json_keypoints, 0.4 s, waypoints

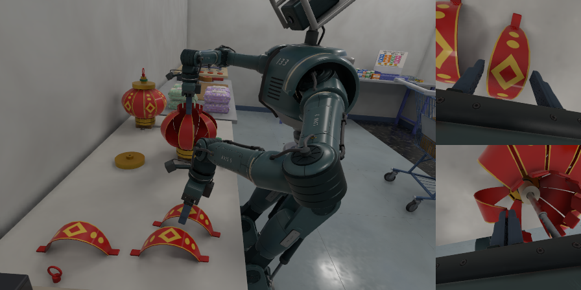R 419 -151 1000, 0 0 -100, -2 -100 0, 2. L 375 270 833, 25 -4 -97, -16 -99 0, 76. Base. Camera 322 871 1319, -3 -91 -41, -100 0 8
{"right": {"points": [418.8, -151.3, 1120.1, 418.9, -139.9, 1000.1, 418.4, -162.2, 1000.1]}, "left": {"points": [344.5, 274.8, 949.4, 367.3, 222.6, 833.4, 382.7, 317.2, 833.4]}, "base": [0.0, 0.0, 0.000]}

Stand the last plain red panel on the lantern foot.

{"right": {"points": [418.9, -151.0, 1120.3, 419.1, -133.6, 1000.3, 418.4, -167.9, 1000.2]}, "left": {"points": [344.5, 274.8, 949.3, 368.7, 231.5, 833.4, 381.2, 308.3, 833.4]}, "base": [0.0, -0.1, 0.000]}
